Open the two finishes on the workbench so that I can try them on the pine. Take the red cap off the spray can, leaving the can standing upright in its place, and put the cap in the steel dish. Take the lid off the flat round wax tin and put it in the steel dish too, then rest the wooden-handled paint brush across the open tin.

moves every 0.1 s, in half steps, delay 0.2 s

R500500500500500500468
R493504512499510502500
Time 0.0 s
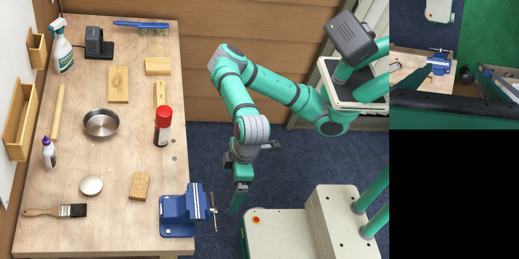C550 R566771416500600500508500400128e561730508

R483510530497524503500
R471516554496540505500
R463520571495552506500
R458522580495560506500
R457524581494562508500
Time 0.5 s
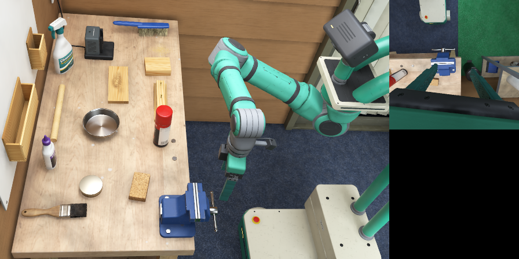C550 R561775427497600498481497402096e562730521

R456524583492562506500
R456524583491562505500
R457524581491562505500
R457524581491562505500
R457524581488562505500
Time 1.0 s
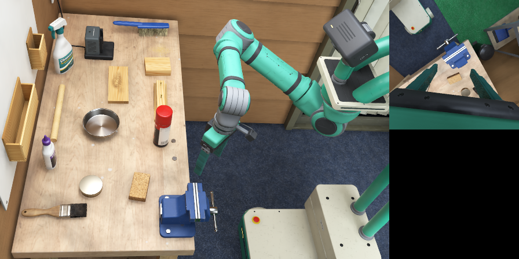C550 R548782451488599494427487433096e571731546

R456524583486560504500
R457524584486560504500
R456524583486560504500
R457524581485560503500
R457524581483560502500
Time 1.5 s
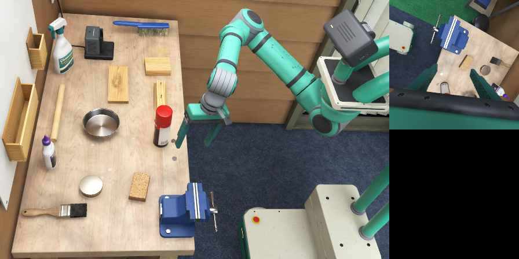C550 R536789473480598491403479486096e583735567

R457524581482560503500
R457524581482560503500
R457524581480560502500
R456524583479560501500
R457524584479560501500
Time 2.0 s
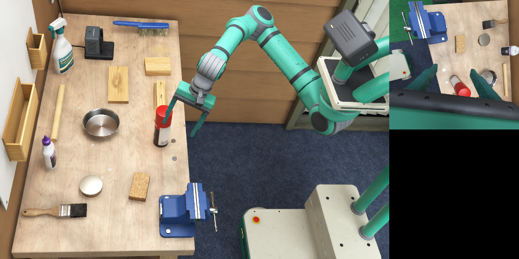C550 R525795495473595487412481543096e596742582

R456522583479558501500
R457522581479558501500
R458524580477556499500
R464520566479548501500
R475514549484536500500
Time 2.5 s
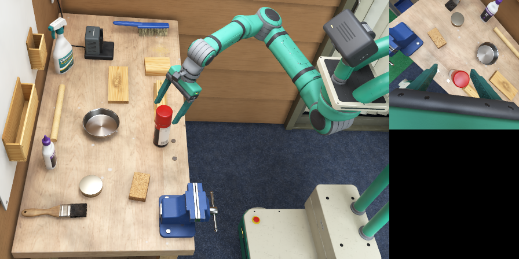C550 R513802516466592484447495585096e607751593

R484508529492520501500
R497502516
hold
R500500497500500500500
R498500493
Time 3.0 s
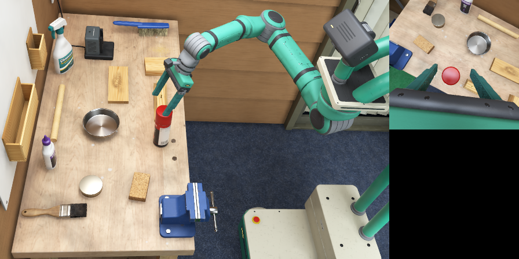C550 R511803522463591483459500591096e611754596

hold
R500498500
hold
R499500504
R498500506
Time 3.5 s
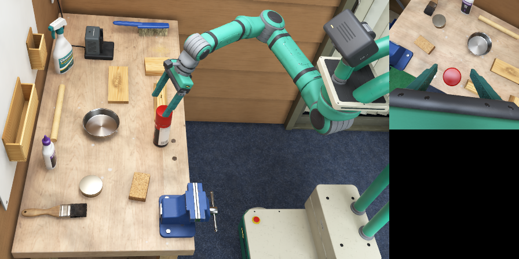C550 R511803521463591483458500591096e610754595

hold
R499498502
hold
hold
R513522500
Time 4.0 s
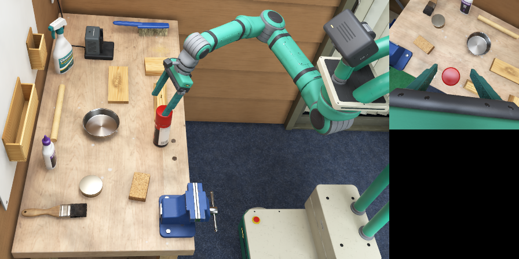C550 R511803522463591483459500591096e610754595

R523546501
R520562501
R510566500
R507554501
R502536501
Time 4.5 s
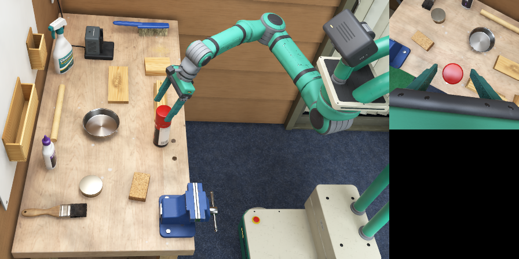C550 R514816522463591483459500591096e613761597

R500518500
hold
hold
hold
hold
hold
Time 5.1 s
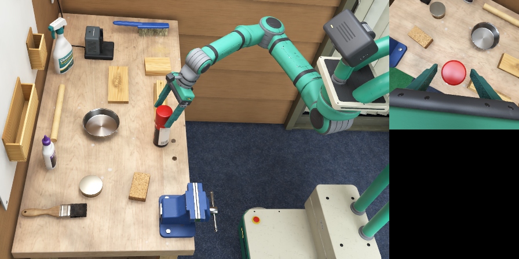C550 R514820522463591483459500591096e613763598

R501500498
R501500496
hold
R500500500
hold
R500500500500500500460
R500500500500500500460
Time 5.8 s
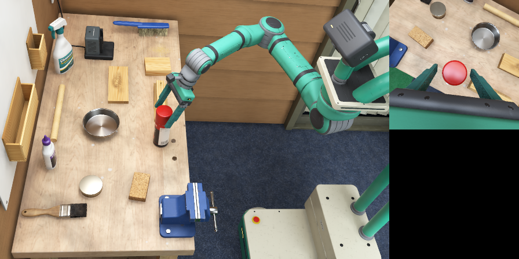C550 R514820522463591483459500591095e613763598

R500500500500500500460
R500500500500500500490
R500500500500500500490
R500500500500500500490
R500476500
R499356502e496424489
R498244499e493364474
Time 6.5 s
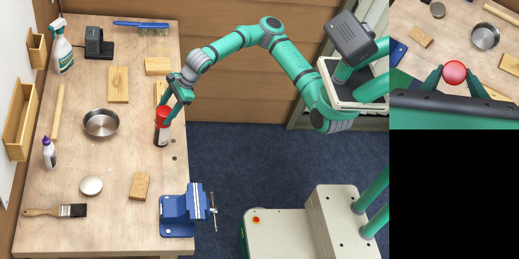C550 R515820522463591483459500591065e613763598

R504294495
R501422496
R497492500
hold
hold
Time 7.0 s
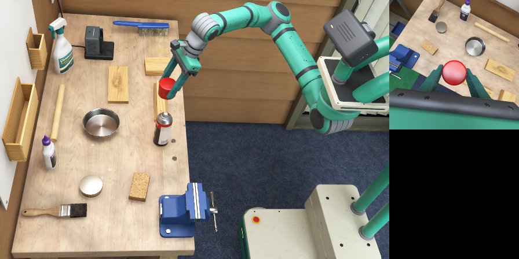C550 R514782522463591483459500591065e612743594

hold
hold
hold
hold
R480516502
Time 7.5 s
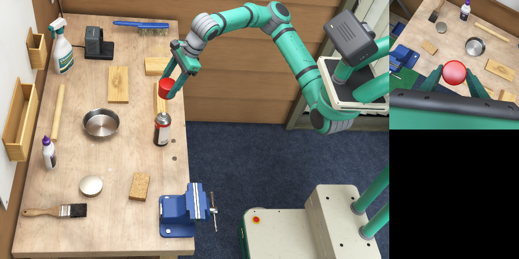C550 R514782522463591483459500591065e612743594

R461532504
R441550506
R428558509
R419566511
R419566511
R420566509
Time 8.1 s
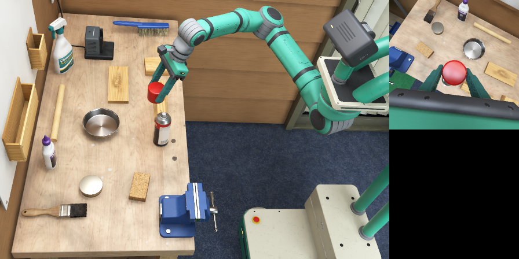C550 R499795524464592483458501591065e602751590

R418566508
R417566510
R417566510
R419566511
R417566510
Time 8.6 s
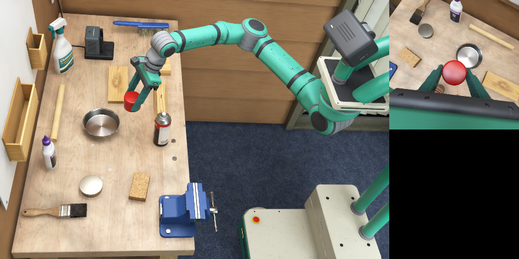C550 R479812526464592483458501591065e589761581

R417566510
R417564510
R420564509
R426560509
R440548508
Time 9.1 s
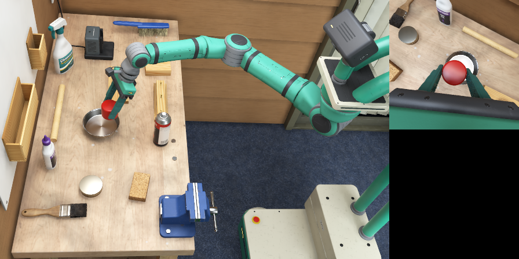C550 R458830528464592482458501591065e574771566

R458532507
R476516504
hold
hold
hold
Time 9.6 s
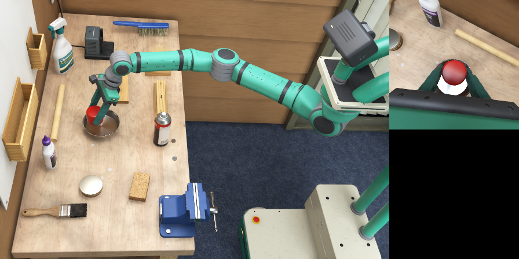C550 R446839530463591483459500591065e568775556

hold
R500520503
R502542504
R500554503
R500550500
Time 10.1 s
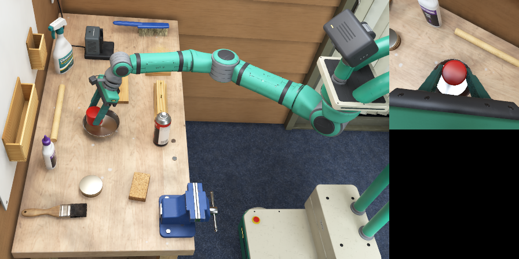C550 R446844530463591483459500591065e568778556

R500540500
R500526500
R500512500
R500504500500500500511
hold
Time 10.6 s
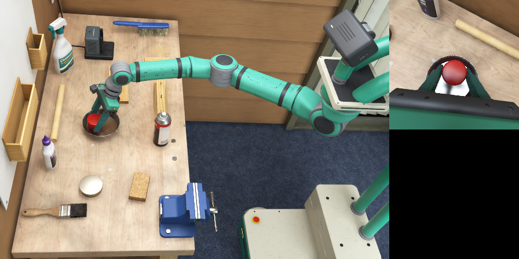C550 R446853530463591483459500591065e568782556

hold
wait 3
R500472500
R500444497
R502422481500498500500
R506420458500496500536
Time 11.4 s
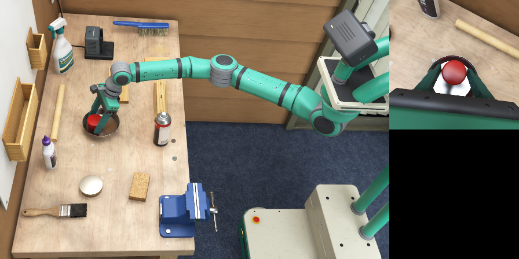C550 R446847530463591483459500591076e568779556

R508440427500494500500
R511472401500494500500
R514494385501492498500
R514500385500492500500
R514506385500492500500
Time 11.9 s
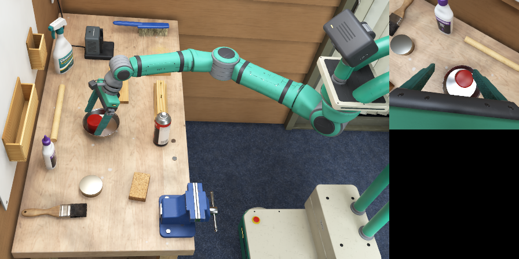C550 R449835510464591482454500589112e566772553

R514510388500492500500e480510461
R513514386498490499500
R513520389498490499500
R513524392500492500500
R512528396499492502500
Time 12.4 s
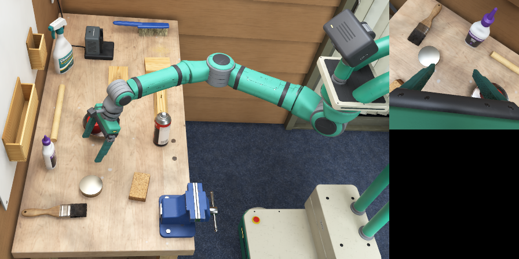C550 R452838480466592479447500585112e561774542

R510524418
R506520445500496500500
R503510474
R501504493
hold
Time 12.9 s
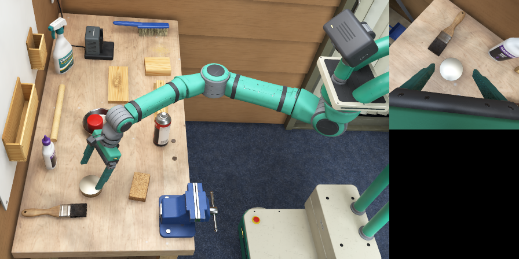C550 R454844461467591477443500583112e558776533

hold
R500518497
R498536496
R498546496
R500544497
